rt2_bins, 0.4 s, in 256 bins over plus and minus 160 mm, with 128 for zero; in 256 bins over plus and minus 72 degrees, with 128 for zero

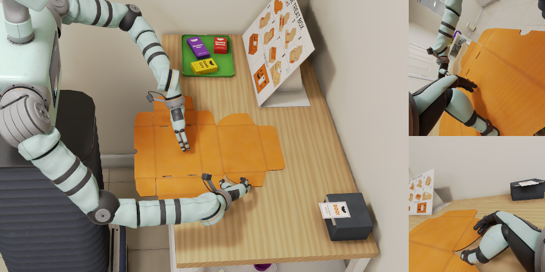R 589 -166 894, 0 85 -53, 100 0 0, 47, tips 13 9 104, 18 69 105, 3 69 105. L 446 34 882, 26 6 -96, -12 99 3, 81, tips 13 10 103, 18 -89 104, 3 -89 106. Base. Camera 330 -1157 2190, 11 67 -73, 99 -9 6

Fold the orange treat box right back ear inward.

0 127 128 129 128 128 128 120 127 125 128 128 129 128 128 128 128 129 129 114 126 132 126 1 128 128 128 128 128 128 128 128 128 128 128 128
